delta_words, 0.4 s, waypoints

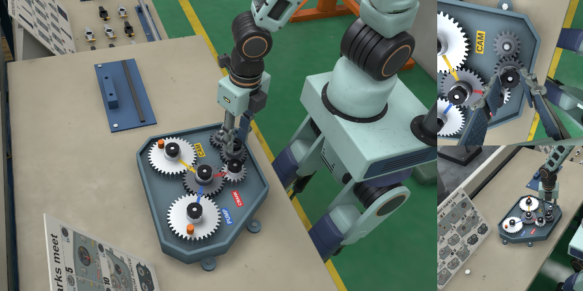R 90 726 652, 0 100 1, 71 0 70, 36. Base. Camera 828, 5 75 65, 100 -7 0

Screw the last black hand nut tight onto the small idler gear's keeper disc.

R right 0 tipaway 0 close 18
